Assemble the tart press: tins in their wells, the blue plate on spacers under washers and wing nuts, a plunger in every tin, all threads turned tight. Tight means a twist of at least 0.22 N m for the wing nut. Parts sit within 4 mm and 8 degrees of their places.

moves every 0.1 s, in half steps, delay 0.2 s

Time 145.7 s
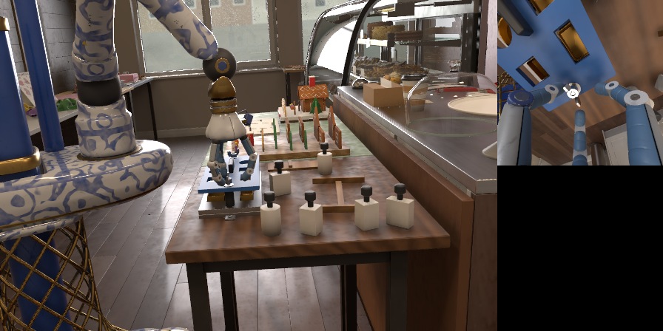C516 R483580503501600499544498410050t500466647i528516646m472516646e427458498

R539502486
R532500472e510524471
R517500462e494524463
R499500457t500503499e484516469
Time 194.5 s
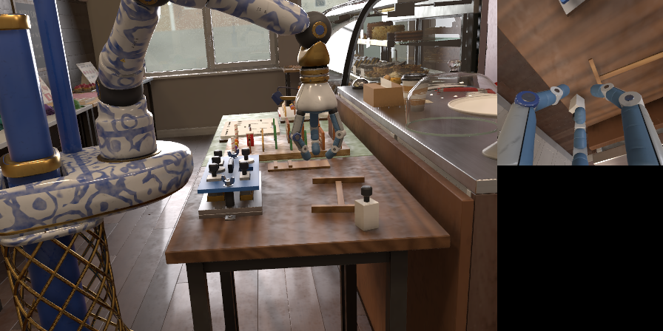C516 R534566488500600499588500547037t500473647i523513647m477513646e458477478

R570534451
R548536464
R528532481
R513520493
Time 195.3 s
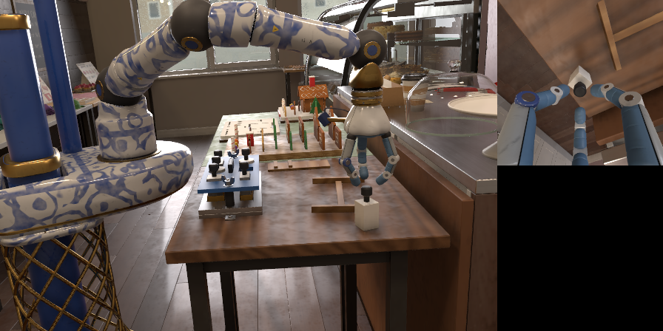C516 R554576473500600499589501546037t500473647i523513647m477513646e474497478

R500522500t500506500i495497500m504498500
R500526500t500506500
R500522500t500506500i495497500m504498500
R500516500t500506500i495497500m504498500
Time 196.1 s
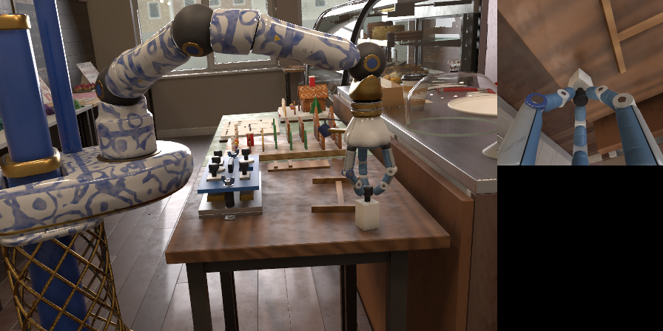C516 R554582473500600499589500546020t500484647i515509647m483510646e475499477

Rt500510495i487492493m511493494
Rt500511495
Ri488493494
R500496500
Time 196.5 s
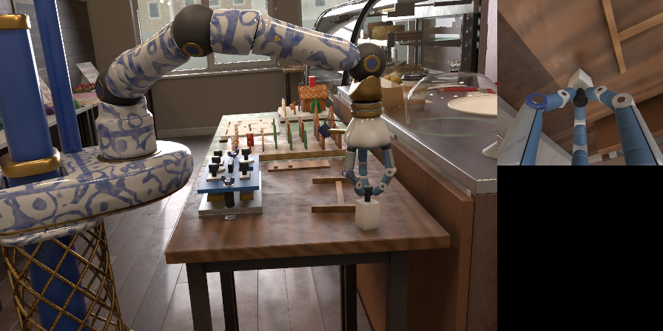C516 R554582473500600499589500546018t500484646i514508646m484509646e475500477

R495480504t500510496
R486460513
R465448534501504498500e465438502
R445444555501508498500i488492494m512494494
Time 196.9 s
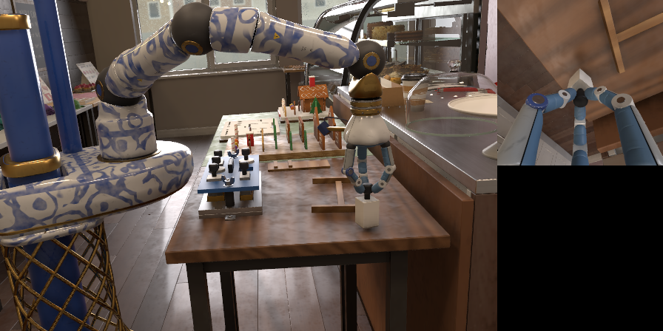C516 R553580473500600499589500546017t500485646i514508646m484509646e475499477

R431450568500510500500t500511495i486491493m513493493
R426458574500510500500t500513494i485490491m515492492
R424464574501512503500t500513493i484490490m516491491
R423468575501512503500
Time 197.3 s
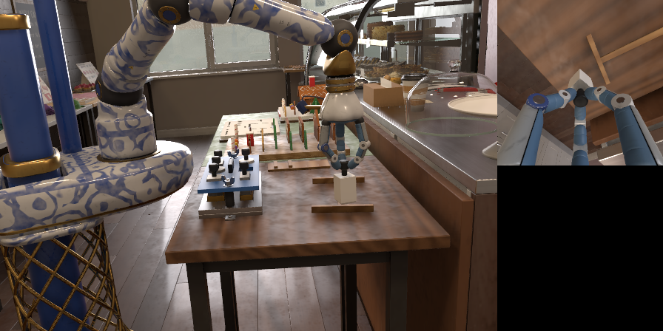C516 R542570485502600498591499541017t500485647i514508647m484509646e466484479

R424472578502512501500
R423474580502512501500
R422476577502512501500
R422480577502512501500e453444548
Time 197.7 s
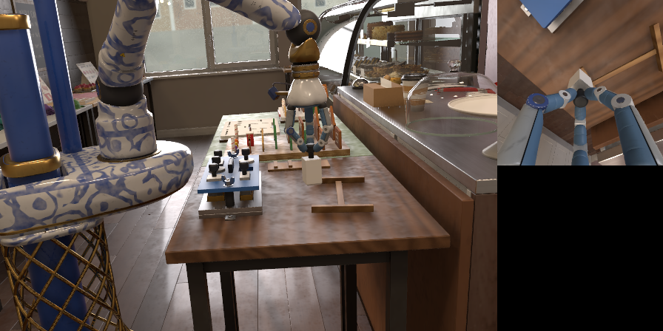C516 R527563501502600498594499533016t500486646i514508646m484509646e455470484

R422482577501512503500e454446555
R421484579501512503500
R421488579502510501500
R422494577502510501500
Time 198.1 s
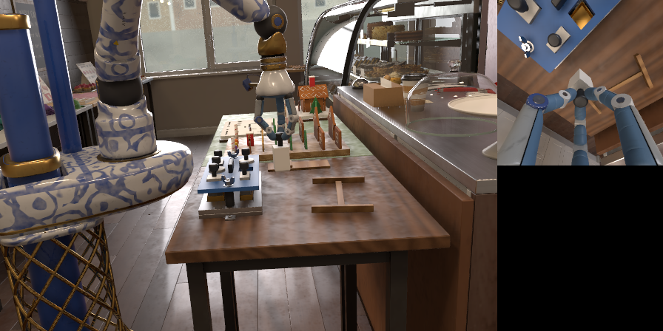C516 R511559517502600498597499525016t500486646i514508646m484509646e444458494

R430502572502510501500
R439510563502510501500
R455516544
R473520527
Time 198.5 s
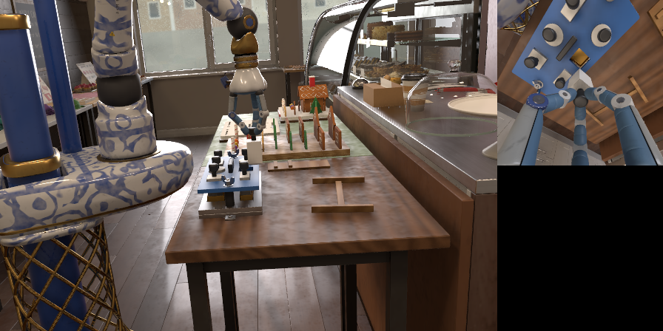C516 R496559533502600497598498518016t500486646i514508646m484509646e435449507

R489516512502502501500
R497508505
hold
hold
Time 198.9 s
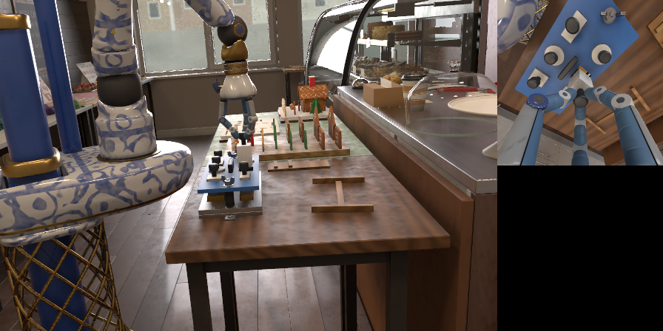C516 R491563538502600498599498516016t500486646i514508646m484509646e434448512

hold
R499502502502496501500
R501506503
R502510501502496501500
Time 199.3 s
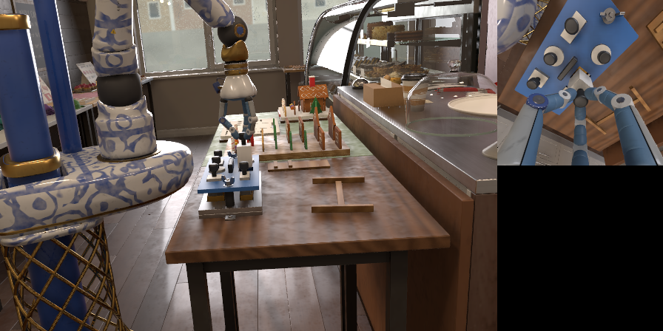C516 R491563538502600498599498516016t500486646i514508646m484509646e434448512

R500514500
R497520501
R499528502
R500536500
